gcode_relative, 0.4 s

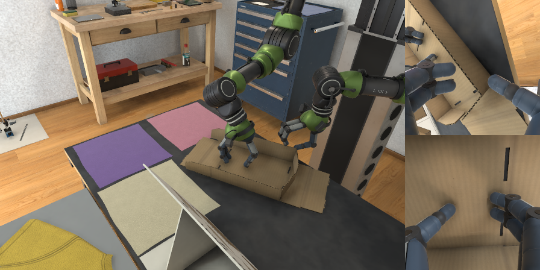R 497 -8 20, 0 0 -100, 55 -83 0, 46, tips 0 -32 146, 12 31 147, -12 31 147. L 335 48 50, 54 -22 -81, -75 31 -59, 38, tips 0 27 129, 12 -28 131, -12 -27 130. Base. Camera 962 540 617, -43 -70 -58, -86 51 1

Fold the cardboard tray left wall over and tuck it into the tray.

T1 G91 G1 X0.0 Y0.0 Z0.0 A0.0 B0.0 C0.0 S51.0
T2 G91 G1 X-25.7 Y27.3 Z0.5 A-0.3 B0.2 C-8.1 S39.6
T2 M100 (thumb) 0.0 1.2 0.7
